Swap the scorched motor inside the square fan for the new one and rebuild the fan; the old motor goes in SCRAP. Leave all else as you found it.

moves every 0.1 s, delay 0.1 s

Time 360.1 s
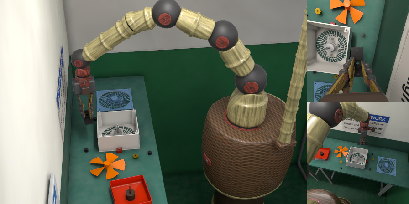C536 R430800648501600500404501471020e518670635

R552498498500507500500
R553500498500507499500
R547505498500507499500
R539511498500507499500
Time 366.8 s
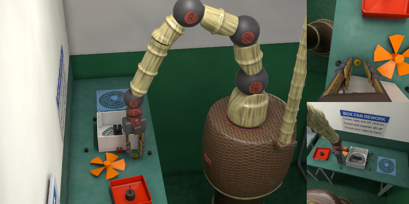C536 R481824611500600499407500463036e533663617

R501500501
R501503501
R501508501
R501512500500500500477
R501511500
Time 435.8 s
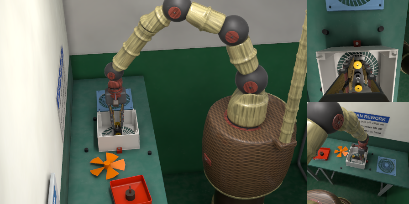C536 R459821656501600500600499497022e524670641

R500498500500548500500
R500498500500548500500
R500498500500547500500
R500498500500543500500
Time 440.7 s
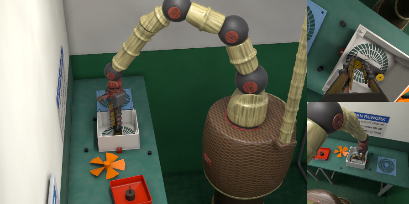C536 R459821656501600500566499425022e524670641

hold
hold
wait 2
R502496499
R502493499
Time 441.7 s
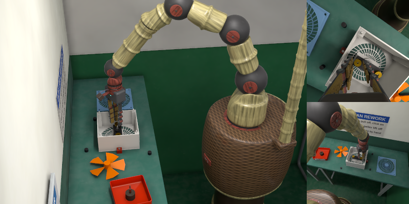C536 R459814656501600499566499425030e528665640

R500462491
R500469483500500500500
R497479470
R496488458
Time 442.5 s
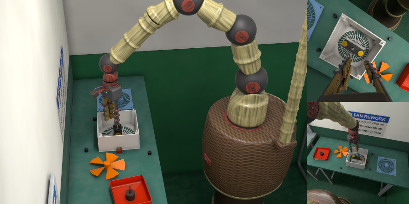C536 R456800630500600500566500425041e532658625

R496518440
R496526444499500500500
R496533452
R496534463
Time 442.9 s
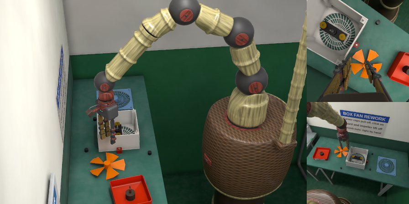C536 R453808606501600501567500425041e526665614

R499530477
R500523488
R501513496
R501506499
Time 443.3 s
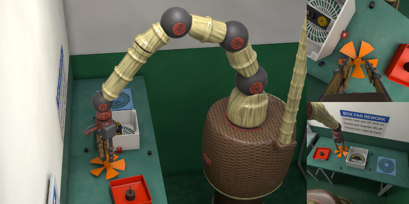C536 R453820597501600500567500425041e521672610

hold
hold
hold
hold
hold
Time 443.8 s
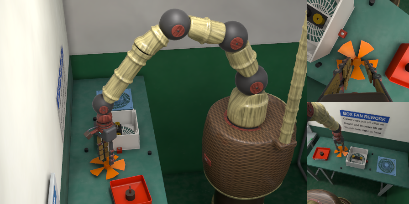C536 R453821597501600500566499425041e521672610

R500499501
hold
hold
R501498501
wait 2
R500500500
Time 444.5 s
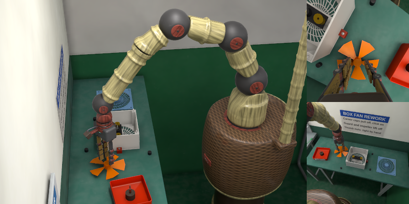C536 R452821597501600500566499425041e521672610

R499502500500501500500
R499506500
R499509501500501500476
R501508501
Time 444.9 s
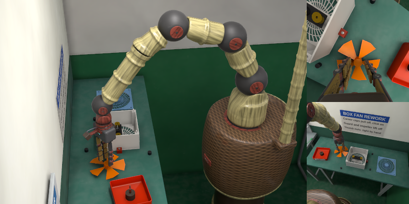C536 R452824597501600500566499425041e519674610

R501505500
hold
hold
hold
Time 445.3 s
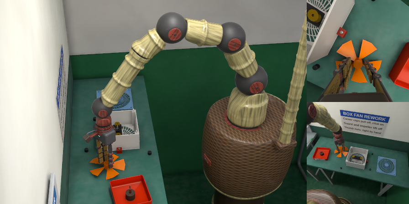C536 R452826597501600500565499424041e518675609

hold
hold
hold
hold
hold
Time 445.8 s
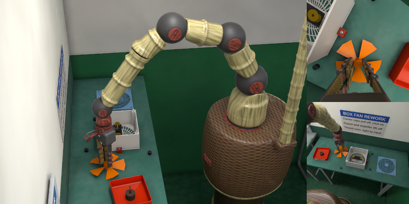C536 R452826597501600500566499424027e518675609

R501496501
R501493501
R501485500
R501476500
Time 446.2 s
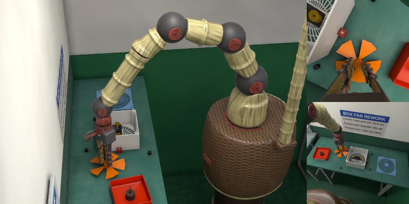C536 R452824598501600500565499424026e520674610

R501464500
R501456501
R502453504
R502455509
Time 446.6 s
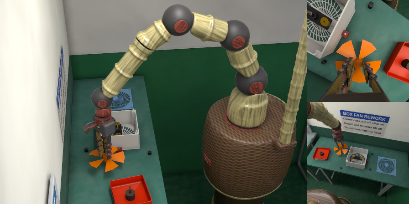C536 R452810598500600500565500424026e527664611

R504463520
R506474532
R508486545
R509492555
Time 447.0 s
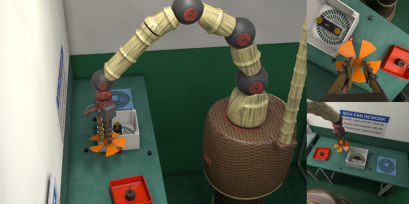C536 R453797607500600499565499424026e533658618

R511497561
R512498562
R512500557
R510502550
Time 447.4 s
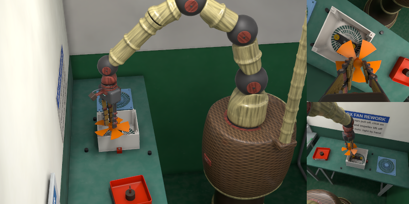C536 R457796632501600499565499424026e536656629

R508509537
R505516525
R503521513
R502520505
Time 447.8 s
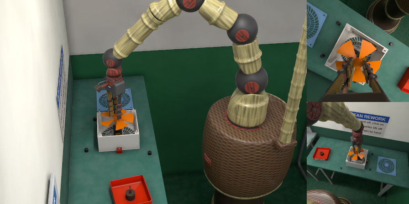C536 R460801646501600499565498424026e534659634

R502514501
R502507500
R502501500
hold
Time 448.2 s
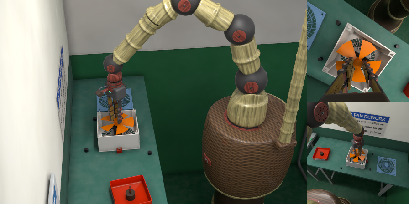C536 R460806647501600500566499424026e532661635

hold
hold
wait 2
R501498498
hold
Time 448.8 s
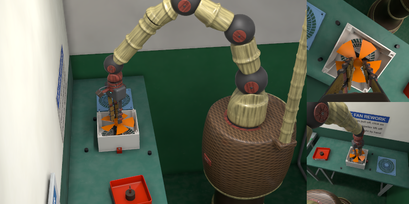C536 R460806647501600500565499424026e532661635

hold
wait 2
R502499500
R502501500
R501502500
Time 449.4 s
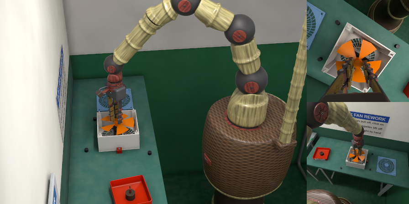C536 R460807646501600500565499424026e532661635

R501503499
R501503499
R502504499
R502504500
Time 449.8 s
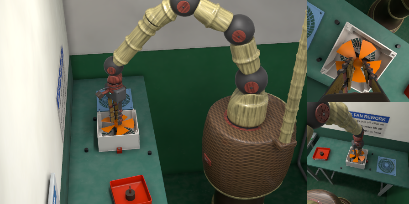C536 R460809646501600500565499424026e531662635

R502504500
R502505500
R502505499
R502505499
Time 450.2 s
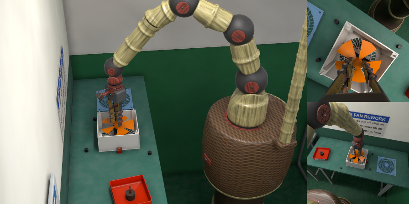C536 R460810646501600500566499424026e530663635

R502504499
hold
hold
hold
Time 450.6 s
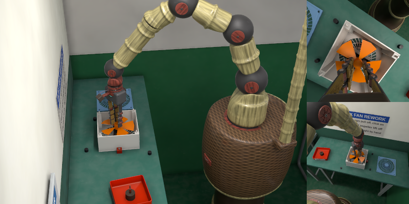C536 R460811646501600500565499424026e529663635

R502503500
R502505500
R503506499
R503507499
R503506499
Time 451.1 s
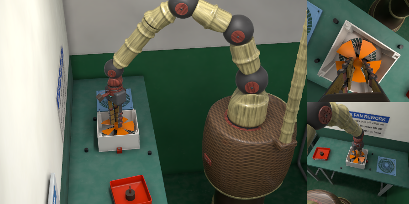C536 R460812646501600500566499424026e529664635

R503505499
R502504499
R502503499
R502502499
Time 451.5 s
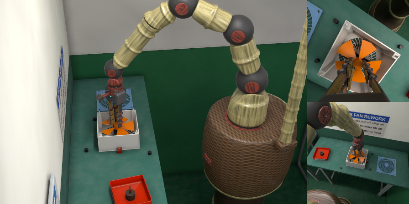C536 R460812646501600500565499424026e529664635

hold
hold
R502501499
R502500499500499500511
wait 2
